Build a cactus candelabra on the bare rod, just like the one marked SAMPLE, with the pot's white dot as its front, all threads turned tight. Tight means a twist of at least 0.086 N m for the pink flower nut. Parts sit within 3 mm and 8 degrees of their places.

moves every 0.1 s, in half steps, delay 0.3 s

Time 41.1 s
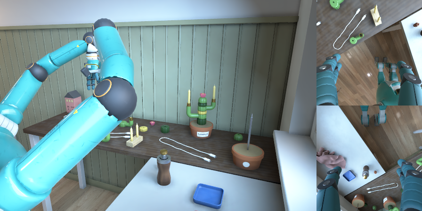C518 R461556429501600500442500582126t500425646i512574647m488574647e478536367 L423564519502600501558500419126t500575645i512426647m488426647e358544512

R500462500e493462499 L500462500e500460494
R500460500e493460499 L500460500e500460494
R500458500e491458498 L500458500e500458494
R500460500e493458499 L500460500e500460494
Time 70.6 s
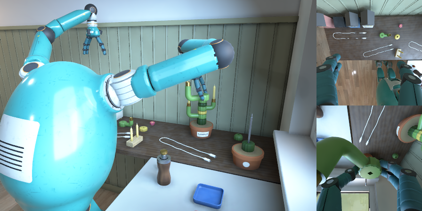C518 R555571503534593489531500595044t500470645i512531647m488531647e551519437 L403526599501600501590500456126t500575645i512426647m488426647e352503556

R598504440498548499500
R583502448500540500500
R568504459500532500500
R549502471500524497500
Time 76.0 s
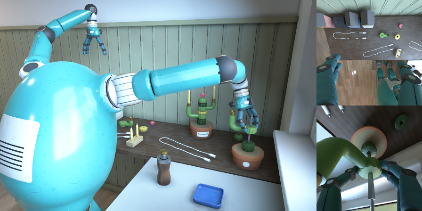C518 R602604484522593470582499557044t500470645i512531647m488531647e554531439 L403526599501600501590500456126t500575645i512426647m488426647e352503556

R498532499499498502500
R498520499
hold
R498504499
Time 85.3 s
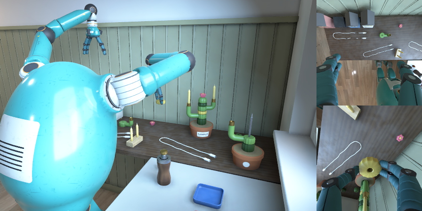C518 R506591562520598504485499599043t500471645i512531647m488531646e530530495 L403526599501600501590500456126t500575645i512426647m488426647e352503556

R582422447498524499500e526466440
R586428445500526500500e525474442
R591440442500526500500e525480442
R595450440498526499500
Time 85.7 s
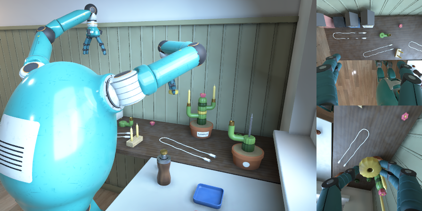C518 R523573550520598500502500600043t500471645i512531647m488531646e538521482 L403526599501600501590500456126t500575645i512426647m488426647e352503556

R601470434498526499500
R602486433498526499500
R603502431498526499500
R605518432498524499500
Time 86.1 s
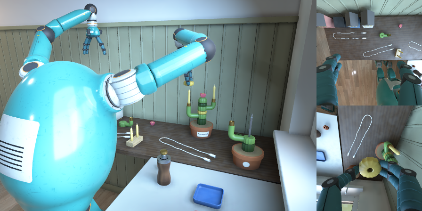C518 R542560538520598496521500598043t500471645i512531647m488531646e544517469 L403526599501600501590500456126t500575645i512426647m488426647e352502556

R602526433500524500500e515510444
R601532434500524500500e512512450
R601532434500524497500e510514455
R602532433500522497500
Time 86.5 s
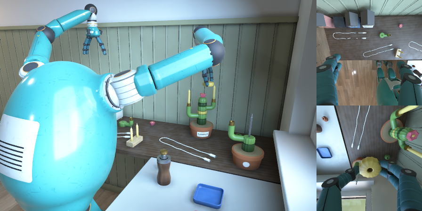C518 R565559523518598492539500592043t500471645i512531647m488531646e549519456 L403526599501600501590500456126t500575645i512426647m488426647e352503556

R599534433500522500500
R596532436500522500500
R587530443498520499500
R575524451498518499500
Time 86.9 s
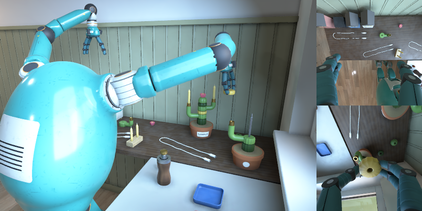C518 R587567508517598489555500584043t500471645i512531647m488531646e551522446 L403526599501600501590500456126t500575645i512426647m488426647e352503556

R556518464500514497500
R538512475500508497500
R520506486500504500500
R508502494500502500500
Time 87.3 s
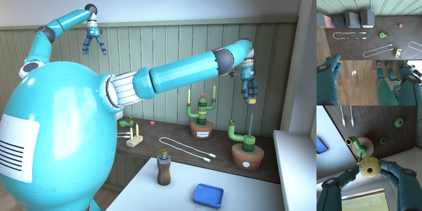C518 R605573496514598486567501574043t500471645i512531647m488531646e553526445 L403526599501600501590500456126t500575645i512426647m488426647e352503556

hold
R500500500
hold
hold
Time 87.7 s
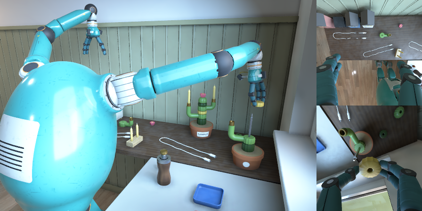C518 R611575492514598485570501571043t500471645i512531647m488531646e553527446 L403526599501600501590500456126t500575645i512426647m488426647e352503556

R489504491501500498500
R479510479503500497500
R470514468503500497500
R465516467503500497500
R471514472503500497500
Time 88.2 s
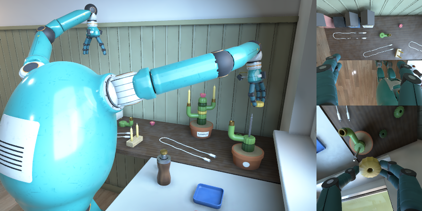C518 R610575491515598485570500571043t500471645i512531647m488531646e553527444 L403526600501600501590500456126t500575645i512426647m488426647e352503556

R480508480
R489504491
R497502497
hold
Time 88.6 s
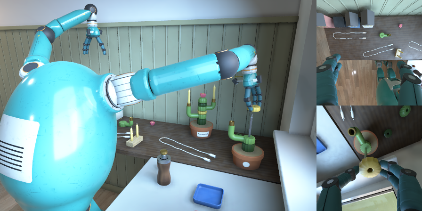C518 R604578485518598487570496571043t500471645i512531647m488531646e553526430 L403526599501600501590500456126t500575645i512426647m488426647e352503556

hold
Rt500526491i500476492m500476493
hold
hold
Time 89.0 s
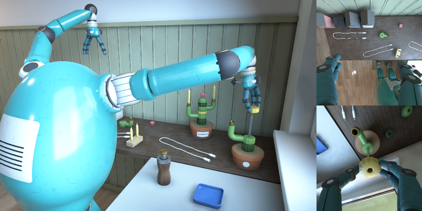C518 R603579484518598487570496571043t500471645i512531647m488531646e552526428 L403526599501600501590500456126t500575645i512426647m488426647e352503556

R500502500t500528490i500477494m500477494
R499508502498500499500
R497512500
R500512500
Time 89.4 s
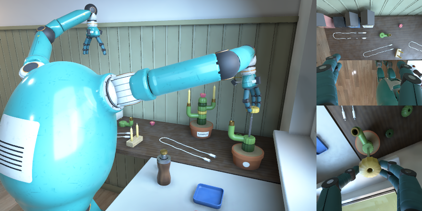C518 R603579484518598487570497571043t500471645i512530646m488531646e552526428 L403526599501600501590500456126t500575645i512426647m488426647e352503556

R501510498
R500510500
R500510500
R500512500
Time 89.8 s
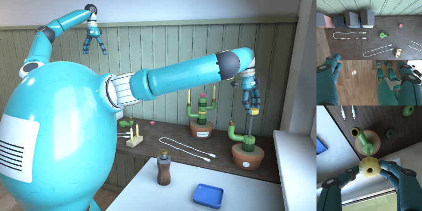C518 R602581484518597487570497571043t500471645i512531647m488531647e552526428 L403526599501600501590500456126t500575645i512426647m488426647e352503556

R500512500
R500510500
R500510500
R500510500
